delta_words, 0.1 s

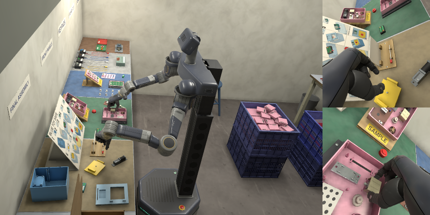R -218 1217 1824, -1 100 0, -100 -1 -6, 16, tips 15 26 124, 16 69 125, 6 45 63, -10 43 56, -22 42 51. L -183 1093 1261, -1 100 0, 44 0 -90, 11, tips 15 -28 124, 15 -66 125, 7 -43 74, -10 -40 66, -21 -39 60. Base. Camera 1255, 7 53 84, 99 -13 0

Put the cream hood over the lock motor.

R down 3 close 15t502515496i502485496m500500500r500499500l500500500 L right 0 tipaway 0 close 1t501500500i500500500m500500500l500500500 B500500500
